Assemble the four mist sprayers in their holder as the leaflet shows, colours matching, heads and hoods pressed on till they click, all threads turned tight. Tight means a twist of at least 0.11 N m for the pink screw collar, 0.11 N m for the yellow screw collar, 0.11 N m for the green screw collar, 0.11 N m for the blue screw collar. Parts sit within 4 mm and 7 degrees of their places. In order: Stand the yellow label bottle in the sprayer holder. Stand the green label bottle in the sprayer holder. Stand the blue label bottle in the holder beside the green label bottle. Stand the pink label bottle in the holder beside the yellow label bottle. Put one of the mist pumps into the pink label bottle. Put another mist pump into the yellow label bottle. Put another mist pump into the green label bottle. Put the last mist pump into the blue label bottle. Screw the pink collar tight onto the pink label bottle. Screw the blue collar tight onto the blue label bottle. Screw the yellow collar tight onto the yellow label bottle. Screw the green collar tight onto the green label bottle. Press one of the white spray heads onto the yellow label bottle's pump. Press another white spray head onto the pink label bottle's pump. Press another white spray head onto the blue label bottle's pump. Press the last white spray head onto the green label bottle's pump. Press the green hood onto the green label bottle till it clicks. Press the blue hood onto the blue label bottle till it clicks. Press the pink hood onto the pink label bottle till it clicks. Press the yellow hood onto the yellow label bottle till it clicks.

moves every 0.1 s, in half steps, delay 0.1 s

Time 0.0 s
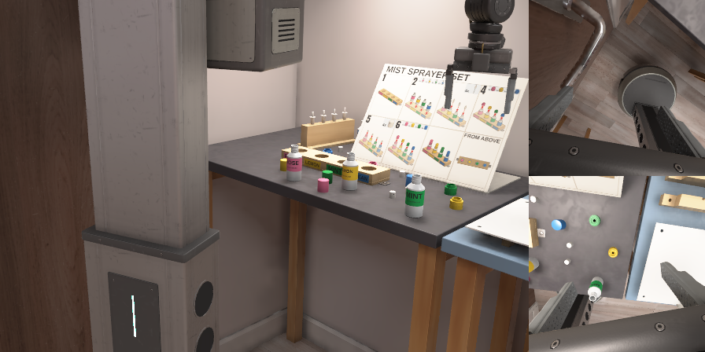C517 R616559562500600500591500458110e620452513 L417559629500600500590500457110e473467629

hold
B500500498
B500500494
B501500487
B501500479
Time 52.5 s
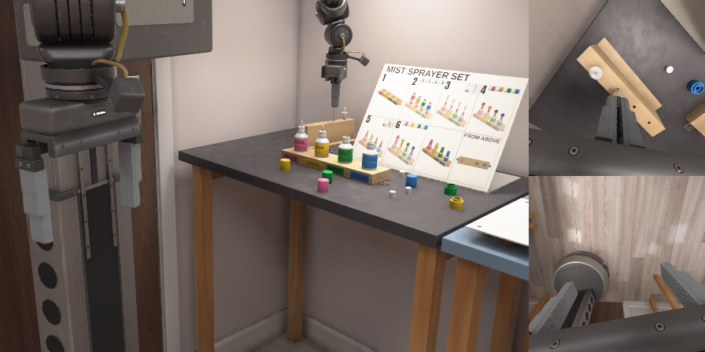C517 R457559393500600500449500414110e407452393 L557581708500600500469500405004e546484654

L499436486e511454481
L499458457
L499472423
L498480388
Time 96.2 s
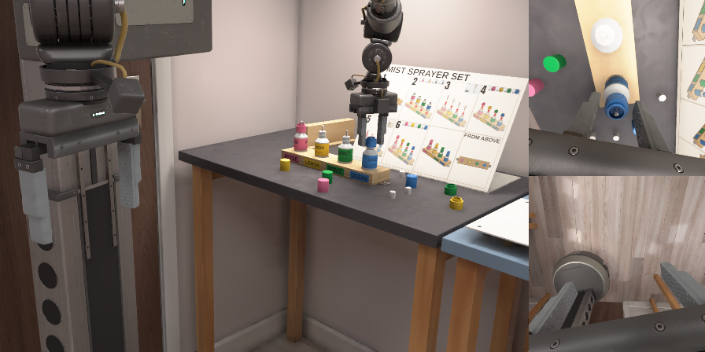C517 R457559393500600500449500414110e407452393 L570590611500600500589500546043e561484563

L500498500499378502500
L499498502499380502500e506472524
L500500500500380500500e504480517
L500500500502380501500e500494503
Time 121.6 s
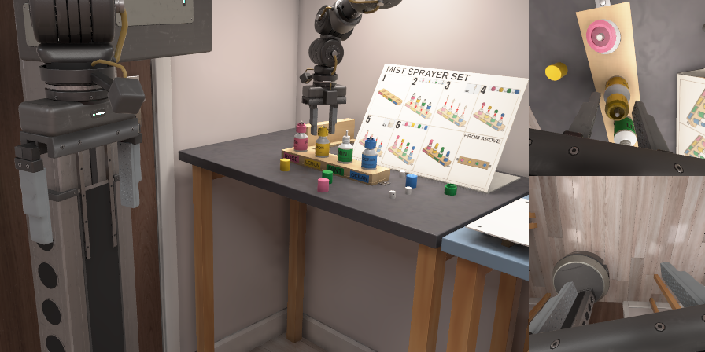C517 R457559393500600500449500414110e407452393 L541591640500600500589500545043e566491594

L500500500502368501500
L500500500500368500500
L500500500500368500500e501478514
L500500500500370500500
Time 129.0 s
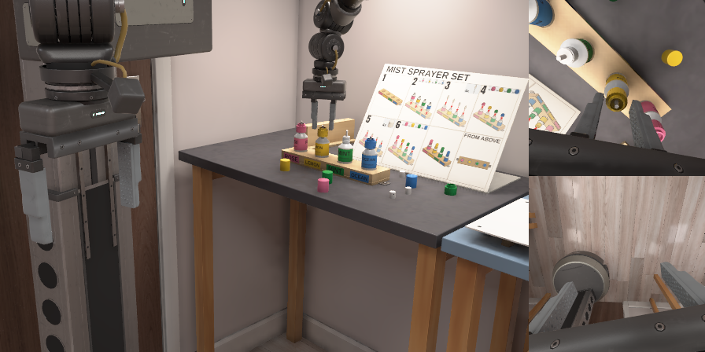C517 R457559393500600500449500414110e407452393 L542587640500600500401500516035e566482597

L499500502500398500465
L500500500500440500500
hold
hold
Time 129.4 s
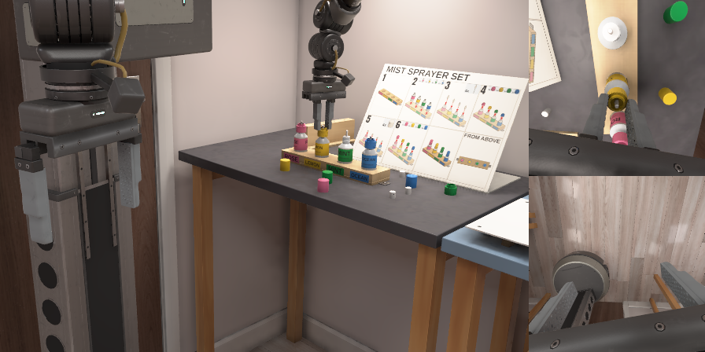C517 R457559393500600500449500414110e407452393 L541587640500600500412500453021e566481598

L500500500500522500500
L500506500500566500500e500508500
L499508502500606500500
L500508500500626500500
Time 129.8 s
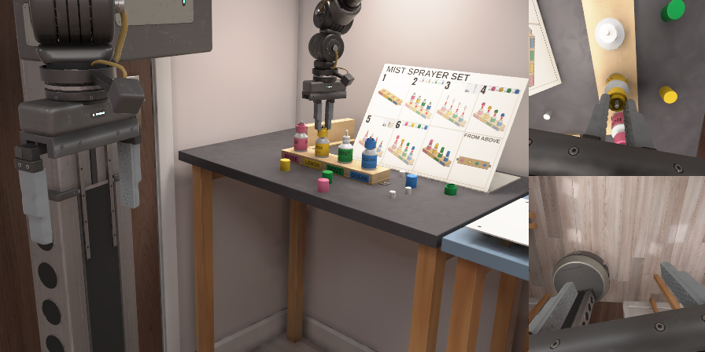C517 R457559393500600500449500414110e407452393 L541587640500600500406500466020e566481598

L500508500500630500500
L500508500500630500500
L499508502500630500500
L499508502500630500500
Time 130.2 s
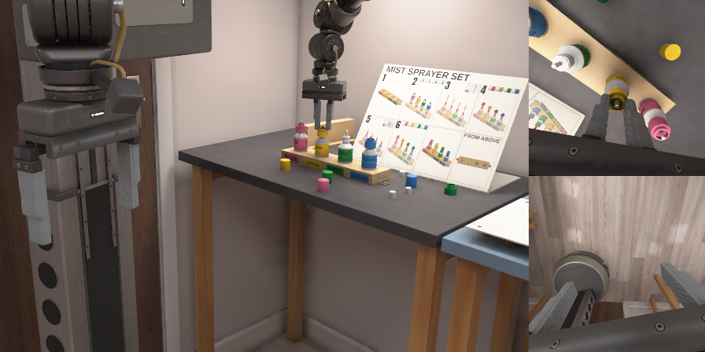C517 R456559393500600500449500414110e407452393 L541587640500600500412500547020e566484596

L499508502500630500500e500518494
L499508502500632500500e501516493
L500510500500630500500
L500510500500632500500
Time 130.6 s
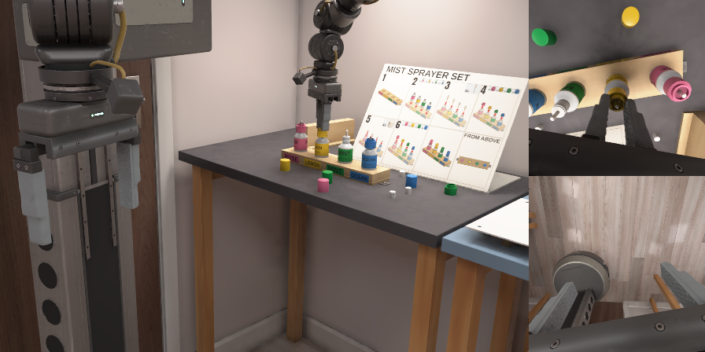C517 R456559393500600500449500414110e407452393 L541587640500600500477500597020e566486595

L499514502500630500500
L499518502500630500500
L500522503500630500500
L500526503500630500500
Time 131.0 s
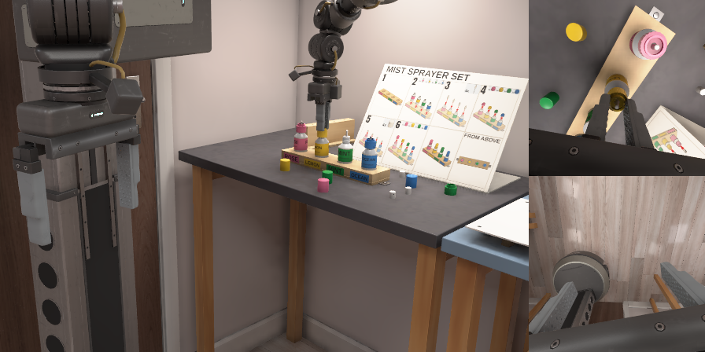C517 R456559393500600500449500414110e407452393 L541587640500600500558500581020e566490593

L500526503500624500500
L503504505500504500500
hold
hold
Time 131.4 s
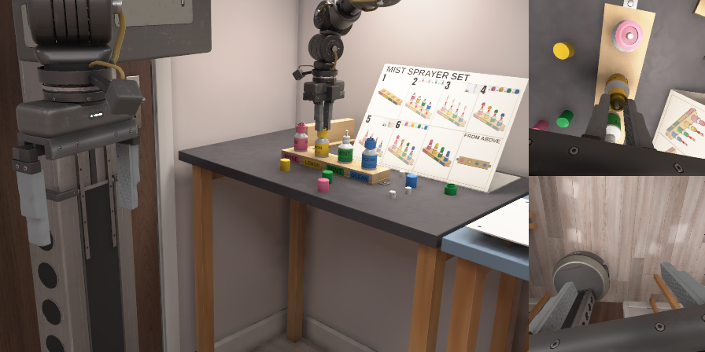C517 R456559393500600500449500414110e407452393 L541588640500600500577500563020e566491593

hold
hold
L500502500
L500508500500512500500
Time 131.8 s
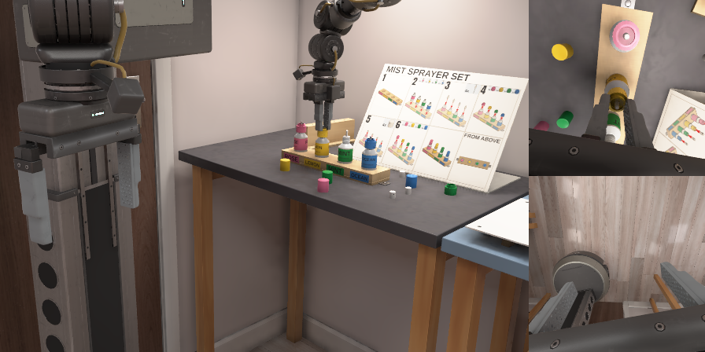C517 R456559393500600500449500414110e407452393 L542588640501600500578500562020e566491593

L500518500502536501500
L500526500502556501500
L500528500502566501500
L500530500499574502500
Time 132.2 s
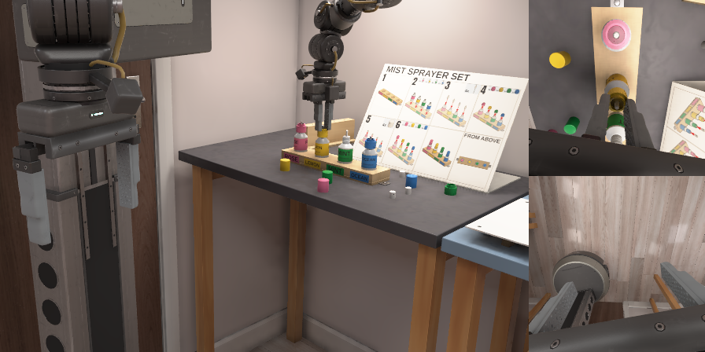C517 R456559393500600500449500414110e407452393 L542588640501600501588499547020e566492591

L502530504499584502500
L502530504499586502500
L502530504499580502500e500510503
L502530504500558500500e502496510
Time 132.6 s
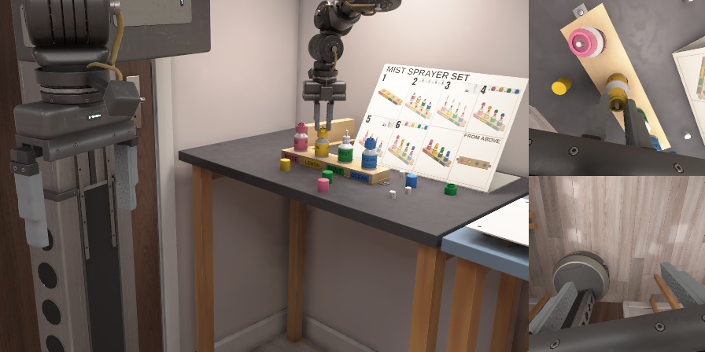C517 R456559392500600500449500414110e407452393 L541588640501600501600499498020e566494591

L503530503499532502500e502498507
hold
L503530503499504502500
hold
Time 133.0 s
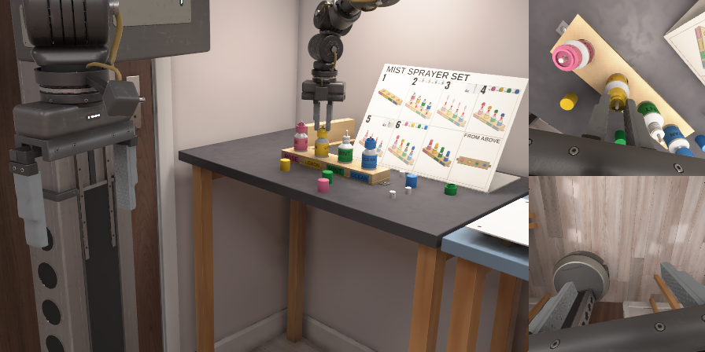C517 R456559392500600500449500414110e407452393 L541588640500600501596500473020e566491592

hold
L503530503499520502500
L503530503499536502500
L503530503499542502500
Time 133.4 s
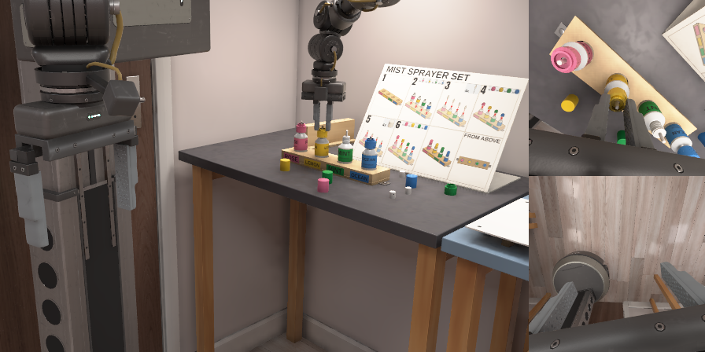C517 R456559392500600500449500414110e407452393 L541588640501600501594500466020e566492592

L503530503499536502500
L503530503499524502500
hold
hold
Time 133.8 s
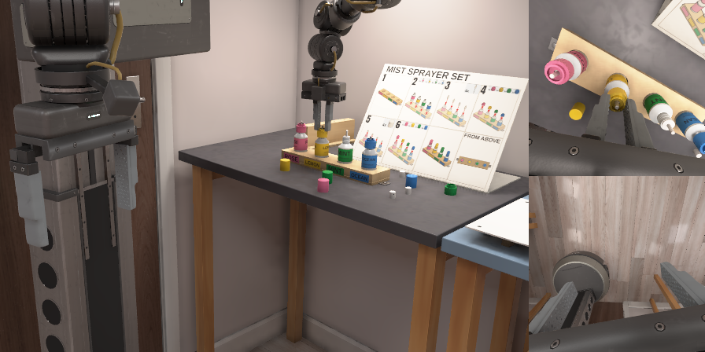C517 R456559392500600500449500414110e407452393 L541588640501600501586500449020e566493591

hold
L503516503
L503504503499502502515
L503502503
L503502503500500500500
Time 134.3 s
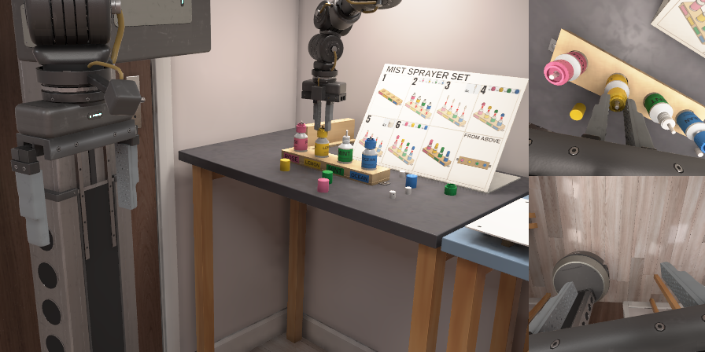C517 R456559393500600500449500414110e407452393 L541588640500600500585500448020e566492591

hold
L498498499
L497484500
L503466500500498500500
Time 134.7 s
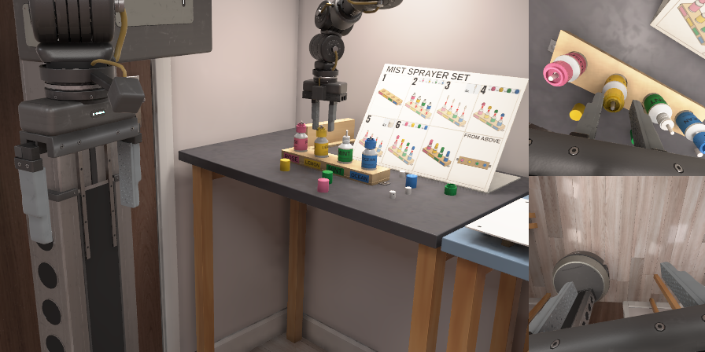C517 R456559393500600500449500414110e407452393 L542588640500600501585500448035e566492591

L520456486500492500500
L541456467500484500508
L572466443500472500500
L594478425500462500500e485460409
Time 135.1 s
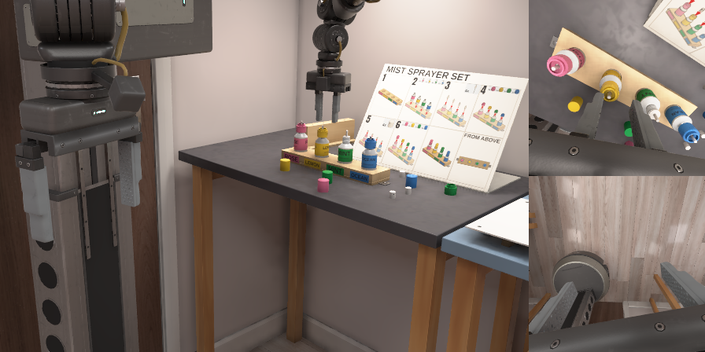C517 R457558393500600500449500414110e407452393 L545580638500600500588500452035e566485587

L608492416500454500500e481468408
L612500414500450500500e479476417
L611506415500446500500e480484431
L609510417500444500500e483488446
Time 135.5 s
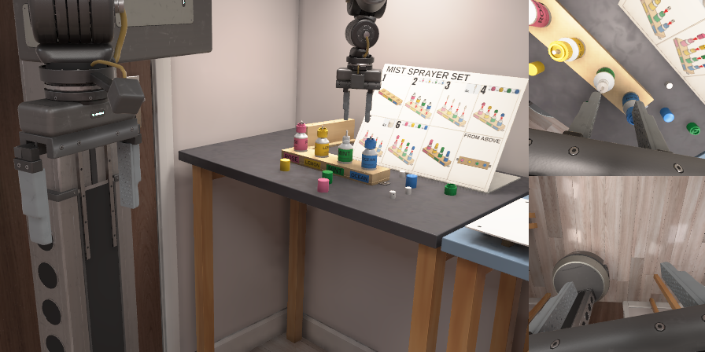C517 R457559393500600500449500414110e407452393 L564578622500600500598500479043e563479569

L609514417500442500500e487490463
L611518415501442498500e493494484
L611524415500440497500e498502493
L608532418500442497500e503514505
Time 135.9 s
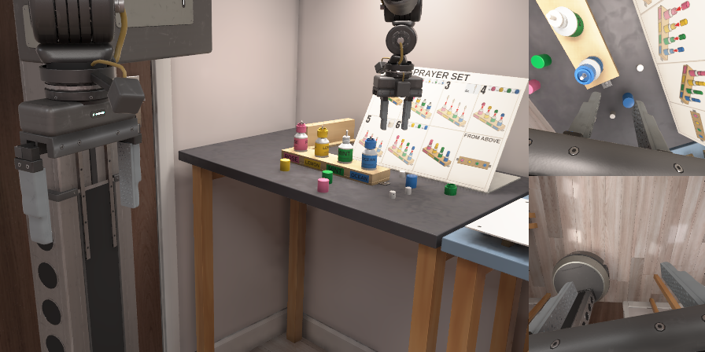C517 R457559393500600500449500414110e407452393 L585580606499600501599501516043e560477562

L604546423498446499500e511538517
L599560426498448499500e514564530
L581578441500454497500e511590533
L561594455501462498500e506610542
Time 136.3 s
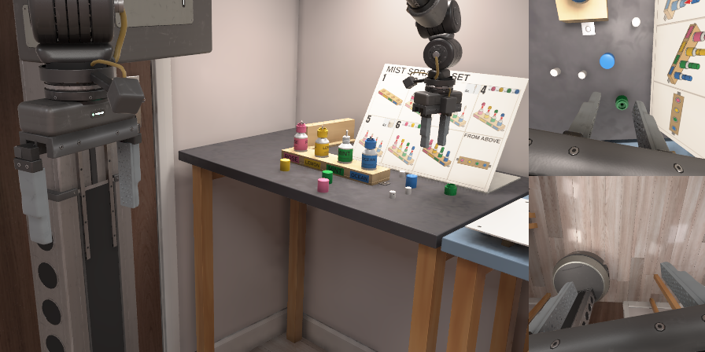C517 R457559393500600500449500414110e407452393 L606588590499600500587500550043e561483565

L535586474500474500500e502602544
L516566490498484499500e497578534
L504536501
hold
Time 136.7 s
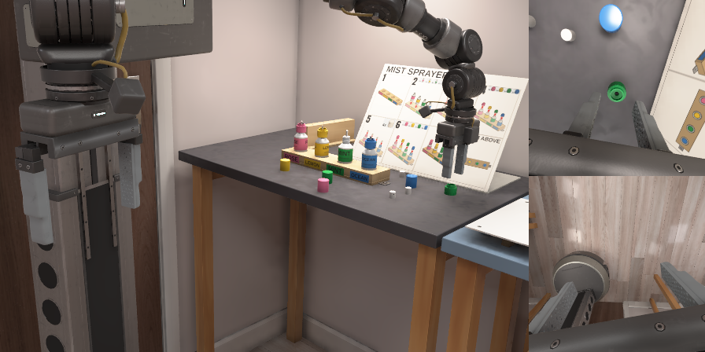C517 R457559393500600500449500414110e407452393 L615603584499600501575500566043e562501572

hold
hold
L499502502
hold
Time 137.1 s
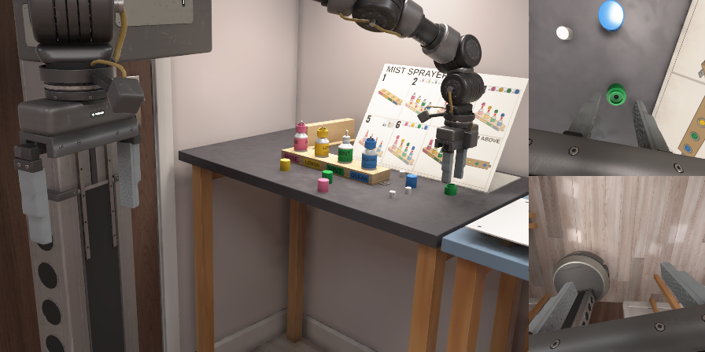C517 R456559393500600500449500414110e407452393 L614605584500600500575500567043e562503573

hold
L499502502
hold
hold
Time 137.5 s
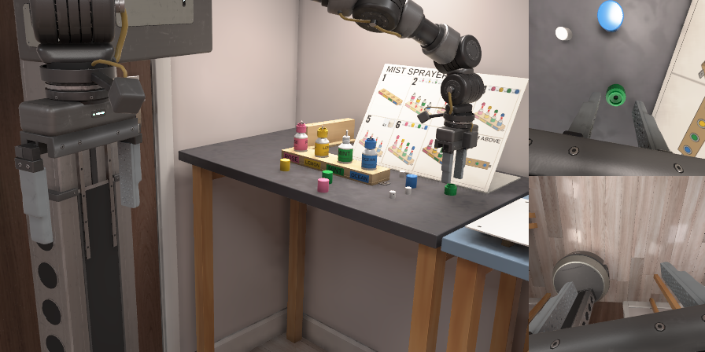C517 R457559393500600500449500414110e407452393 L614605584500600500575500567043e562503573

hold
L500516500
L500530500e496536517
L498540499
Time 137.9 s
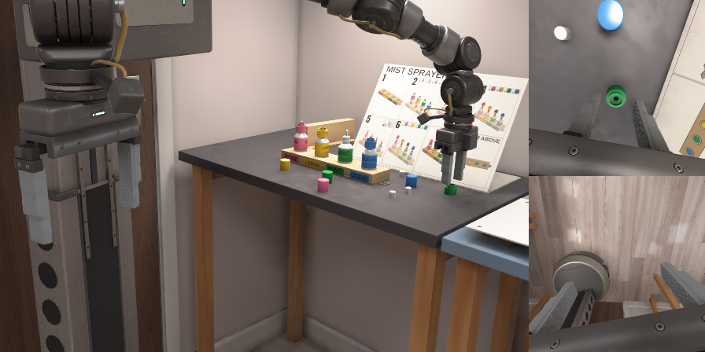C517 R457559393500600500449500414110e407452393 L614607584500600500575500567043e562504574

L500538500500500500460
L501524498500500500460
L502510501500500500460
L500500500500500500465
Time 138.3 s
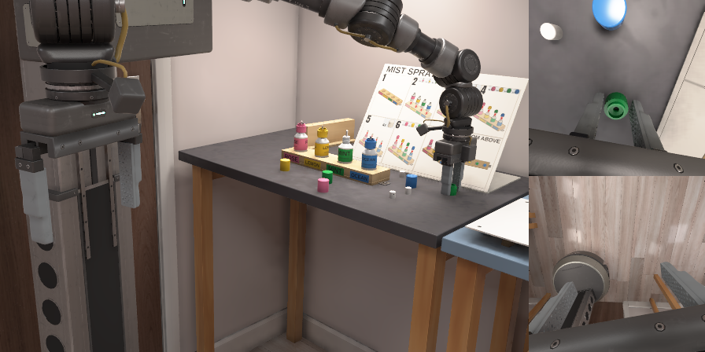C517 R457559393500600500449500414110e407452393 L614613584500600501575500567028e561511578

hold
hold
L500498500500498500500
L500484500500494500500
L496466502500486500500
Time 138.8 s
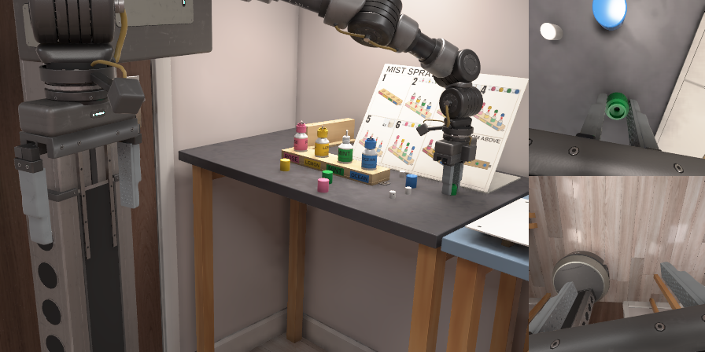C517 R457559393500600500449500414110e407452393 L614613584500600501574500567027e561511578

L483442511500462500500
L466424521500434500500
L446418536500406500500
L433426545502392501500
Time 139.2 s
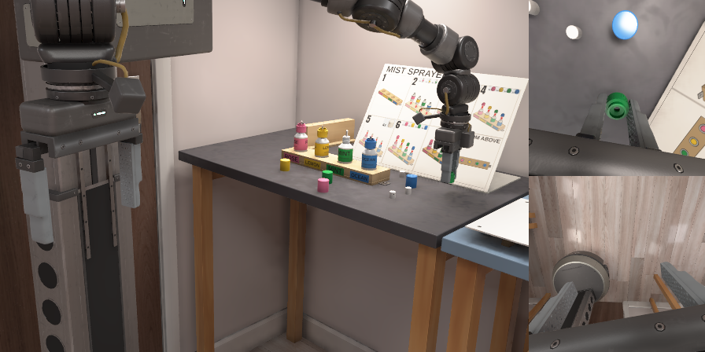C517 R457559393500600500449500414110e407452393 L612604586500600500557500582027e562501570

L426440553500386503500
L425452552500386503500
L426462553500384503500
L425466552502384501500
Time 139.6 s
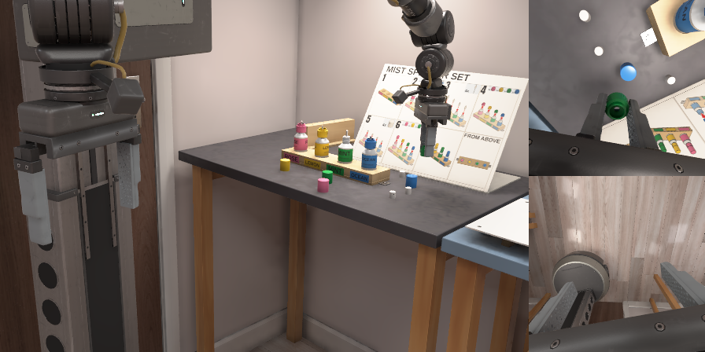C517 R456559393500600500449500414110e407452393 L599591595501600500487500599027e561484563

L426468550502384501500e502436525
L425470552500386500500
L425472552499384502500
L421474556499384502500
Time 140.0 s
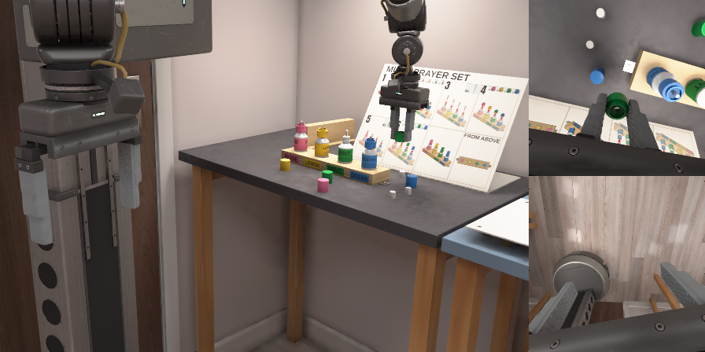C517 R457559393500600500449500414110e407452393 L585585605501600501422500563027e561471567

L420476558499386502500
L414478561502386501500
L412486562500392503500
L413496560500406503500
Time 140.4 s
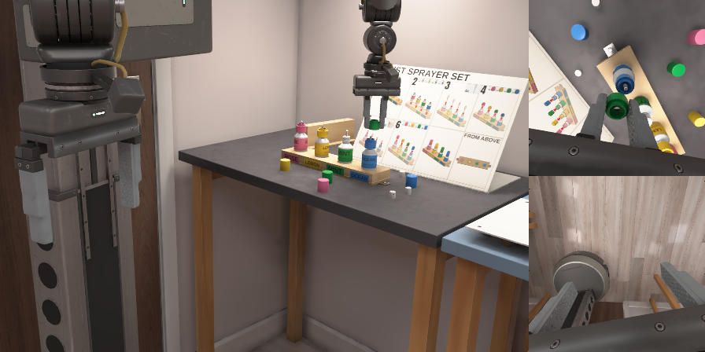C517 R457559393500600500449500414110e407452393 L569580616501600500400501491027e562463576

L437512547500434500500
L464522527500462500500e508516541
L485520511500484500500
hold
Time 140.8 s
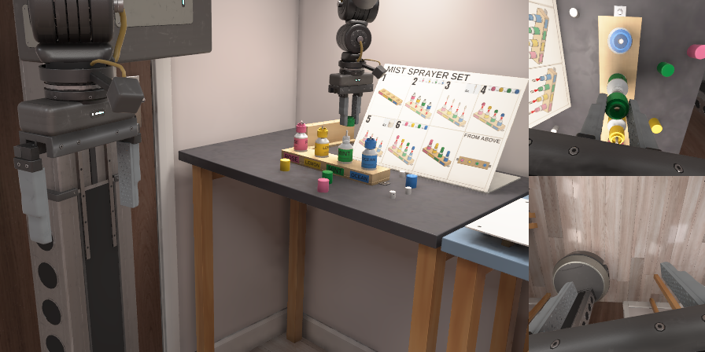C517 R456559393500600500449500414110e407452393 L556581625500600500416500445027e563463587

hold
hold
hold
hold
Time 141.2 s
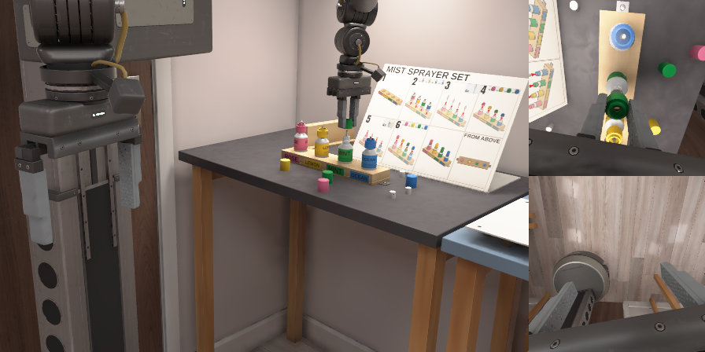C517 R457559393500600500449500414110e407452393 L556582625500600500418500443027e564464588

hold
L503500500
hold
L501498498
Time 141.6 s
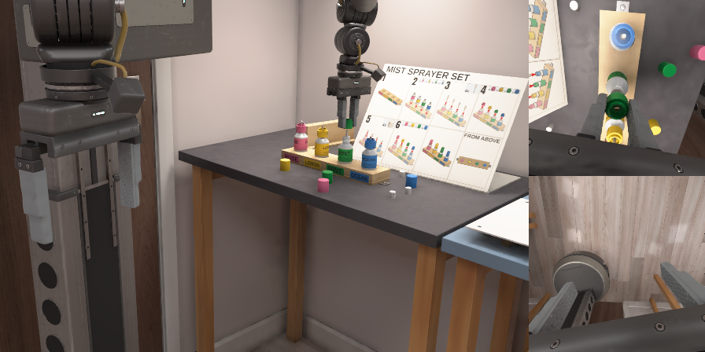C517 R457559393500600500449500414110e407452393 L556582625500600500418500443027e564464588

hold
hold
hold
L499518502
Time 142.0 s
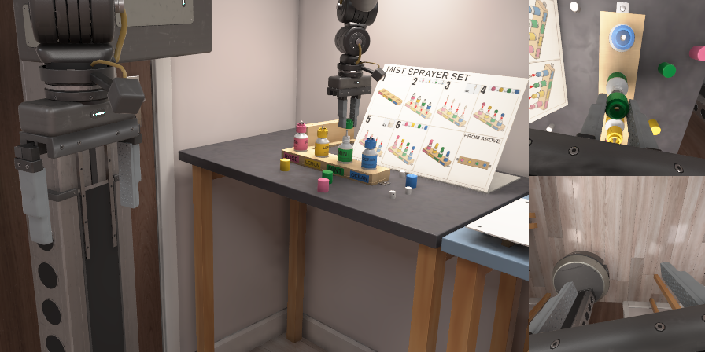C517 R457559393500600500449500414110e407452393 L556582625500600500418500443027e564463588

L499534502
L499540502
L499532502e506540492
L499520502
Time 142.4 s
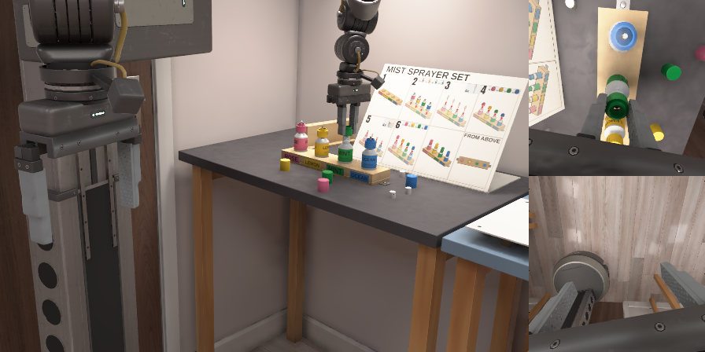C517 R457559393500600500449500414110e407452393 L556588625500600500418500443027e565468588

hold
hold
hold
hold
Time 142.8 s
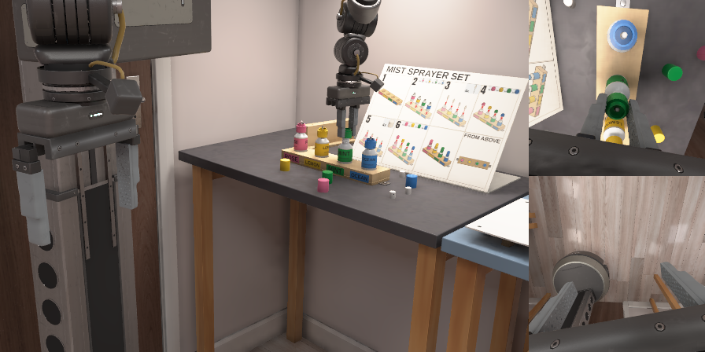C517 R456559393500600500449500414110e407452393 L556588625500600500418500443027e565471587

L500498500
L500490500
L500488500
L497494500
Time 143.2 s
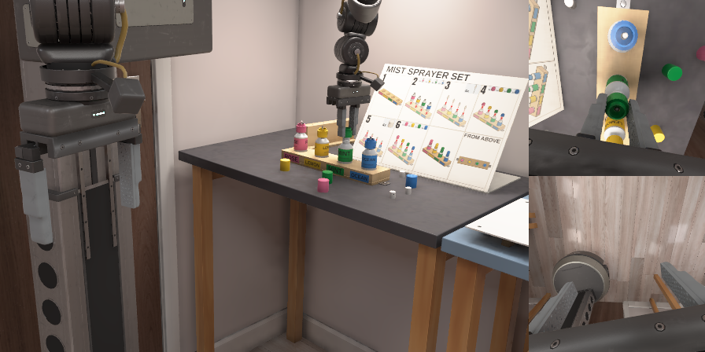C517 R457559393500600500449500414110e407452393 L556588625500600500418500443027e565470587

L497506500
L497516500
L500516500
hold
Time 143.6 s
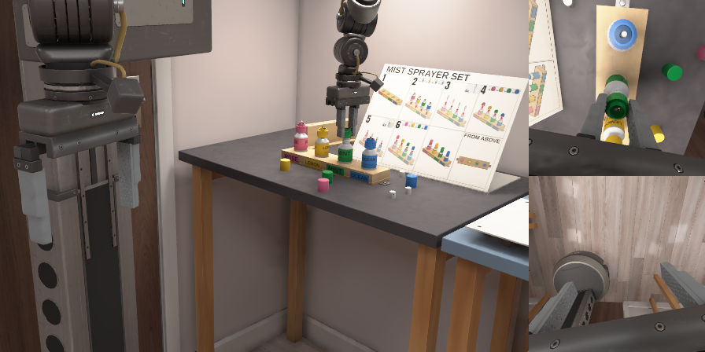C517 R456559393500600500449500414110e407452393 L555589625500600500418500443027e565471587

hold
hold
hold
hold
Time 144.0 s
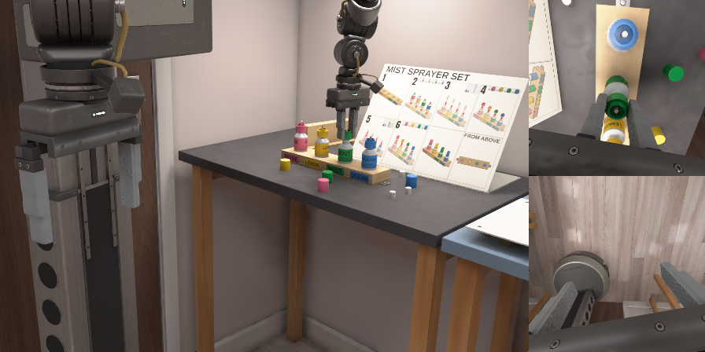C517 R457559393500600500449500414110e407452393 L556590625500600500418500443027e565472587

L502506501500544500500
L502512501500590500500
L502512501500618500500
L500510500500622500500
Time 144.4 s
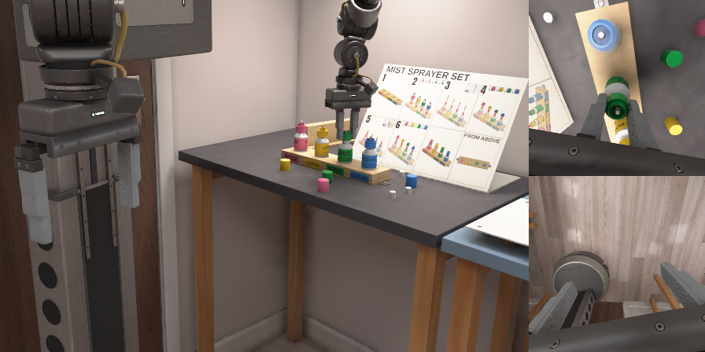C517 R456559393500600500449500414110e407452393 L556590625500600500403500476027e565474586

L502510501500624500500e500524487
L502510501500624500500
L502510501500622500500
L502510501500622500500
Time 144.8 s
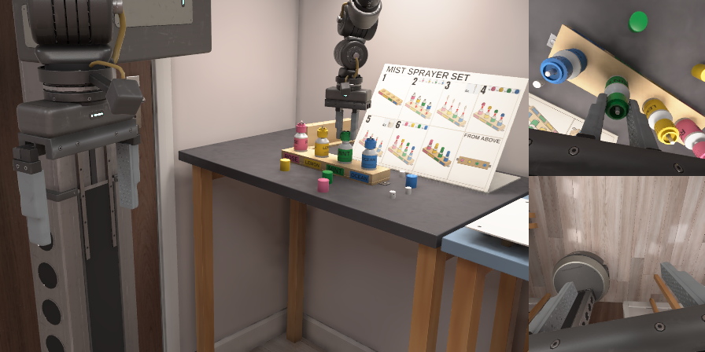C517 R456559393500600500449500414110e407452393 L555590625500600500416500554027e565478583

L503510500500624500500
L503510500500624500500
L503510500500622500500e499526486
L502510501498622499500e501522490
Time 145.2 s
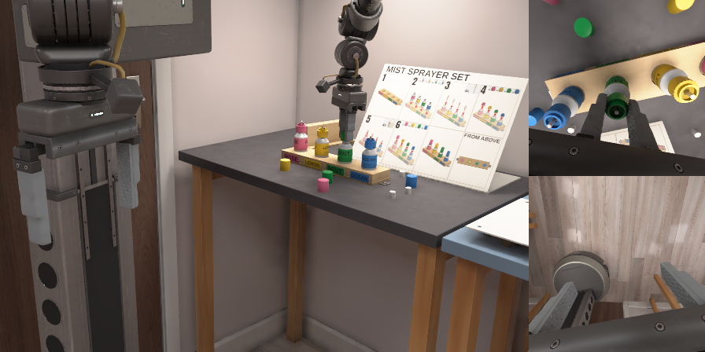C517 R456559393500600500449500414110e407452393 L556590625499600501481499598027e565482579

L502510501498620499500e499522492
L500508500498622499500
L501508498500624500500
L501510498500622500500
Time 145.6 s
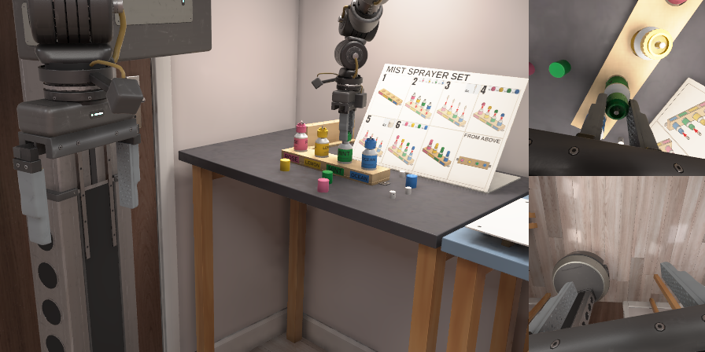C517 R456559393500600500449500414110e407452393 L555590625500600500558500582027e565485577

L501510498500622500500
L500508500498622499500e498524490
L500508500498624499500e498520496
L500510500497624500500
